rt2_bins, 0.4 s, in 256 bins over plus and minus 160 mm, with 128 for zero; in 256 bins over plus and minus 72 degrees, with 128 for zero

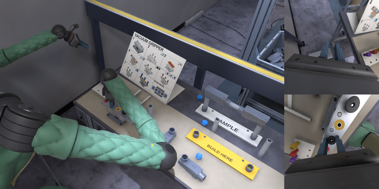R 604 -177 81, -1 1 -100, -88 -48 0, 26. L 897 221 158, 55 -45 -70, -62 -78 1, 19. Camera -143 -794 1153, 60 34 -72, 49 -87 0

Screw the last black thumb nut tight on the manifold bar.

0 128 128 129 128 128 128 172 128 128 128 128 128 128 210
